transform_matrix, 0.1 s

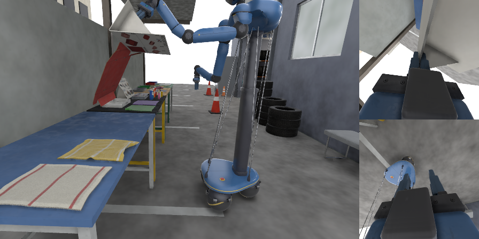R 279 -532 1013, -1 2 -100, -35 -94 -1, 50. L 781 317 1532, 51 58 -64, -85 20 -49, 7. Base. Camera 534 1664 1232, -3 -97 -26, -100 3 3
right matrix: 0.937 -0.348 -0.006 0.279 -0.348 -0.937 0.017 -0.532 -0.012 -0.014 -1.000 1.013; gripper: 0.050
left matrix: 0.154 -0.849 0.506 0.781 -0.791 0.200 0.578 0.317 -0.592 -0.489 -0.641 1.532; gripper: 0.007
base: 0.000 0.000 0.000

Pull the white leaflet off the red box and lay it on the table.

right matrix: 0.937 -0.348 -0.006 0.278 -0.348 -0.937 0.017 -0.532 -0.011 -0.014 -1.000 1.013
left matrix: -0.223 -0.834 0.505 0.779 -0.635 0.517 0.574 0.316 -0.740 -0.193 -0.645 1.534; gripper: 0.000
